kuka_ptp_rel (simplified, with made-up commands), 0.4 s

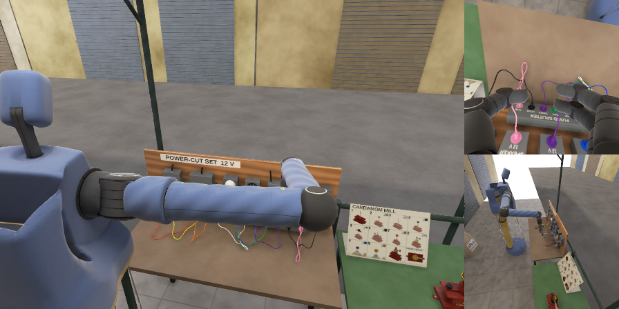R joints 63 97 -77 106 -69 -3 9, 509 -776 261, 14 -2 -99, 1 100 -2, 44, tips 0 -34 158, 15 33 160, -15 32 160. Torso joints 916. Base. Camera -586 -667 1197, 88 12 -46, 13 -99 -1

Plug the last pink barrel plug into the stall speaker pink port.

PTP_REL {A1 -0.03, A2 0.17, A3 -0.03, A4 0.16, A5 0.07, A6 0.13, A7 0.10}
GRIP(45.2)
